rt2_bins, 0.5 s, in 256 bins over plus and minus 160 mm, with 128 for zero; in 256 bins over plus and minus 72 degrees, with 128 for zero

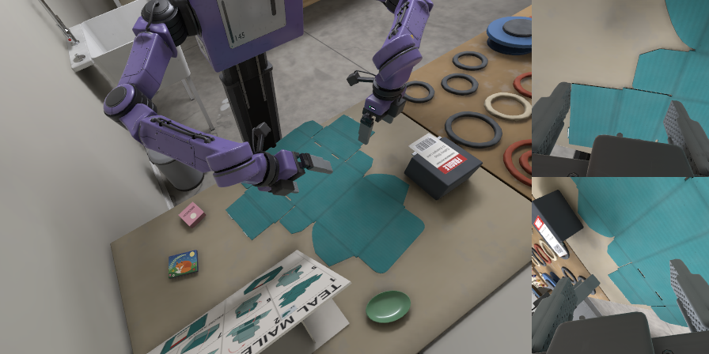R 616 -122 155, 7 70 -71, -31 -66 -68, 94. L 545 138 98, 0 0 -100, 23 -97 0, 94. Base. Camera 890 -285 653, -55 13 -83, 44 88 -15

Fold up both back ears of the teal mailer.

0 136 80 96 80 125 163 0 128 128 128 128 128 128 0 128 128 128
